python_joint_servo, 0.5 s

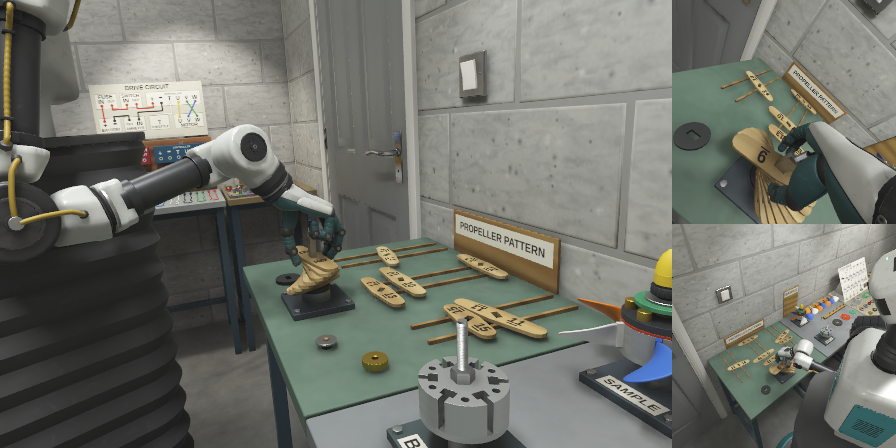R joints -20 6 124 -6 -67 20, 337 -275 95, 3 1 -100, 96 -26 3, 47, tips 15 16 124, 24 78 125, 6 78 125, -10 42 59, -22 41 54. Torso joints 460. Base. Camera -137 -869 322, 65 72 -22, 73 -68 -7
arm.servo_j([-0.351, 0.108, 2.163, -0.103, -1.164, 0.350])
arm.gripper.move(0.047)
arm.move_thumb(0.015, 0.016, 0.124)
arm.move_index(0.024, 0.078, 0.125)
arm.move_middle(0.006, 0.078, 0.125)
arm.move_ring(-0.010, 0.042, 0.059)
arm.move_little(-0.022, 0.041, 0.054)
torso.move(0.460)
base.move(0.000, 0.000, 0.000)

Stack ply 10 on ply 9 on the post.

arm.servo_j([-0.291, 0.320, 2.157, 0.025, -1.229, 0.489])
arm.gripper.move(0.042)
arm.move_thumb(0.015, 0.018, 0.124)
arm.move_index(0.024, 0.075, 0.125)
arm.move_middle(0.006, 0.075, 0.125)
arm.move_ring(-0.010, 0.041, 0.065)
arm.move_little(-0.022, 0.040, 0.058)
